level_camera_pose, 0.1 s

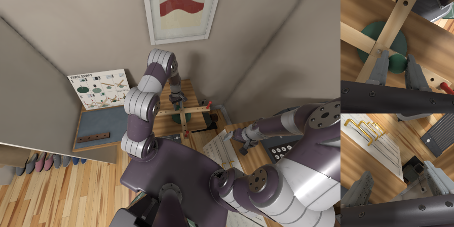R 354 635 157, -1 100 0, -91 -1 42, 94. L 49 718 435, 12 96 -25, -90 0 -43, 32. Base. Camera 880, -1 88 47, 100 1 0
R589659289499600500409499542094 L512680359512596475410500457032 B500500500

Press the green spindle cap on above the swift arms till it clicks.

L520685363512597477410501457023
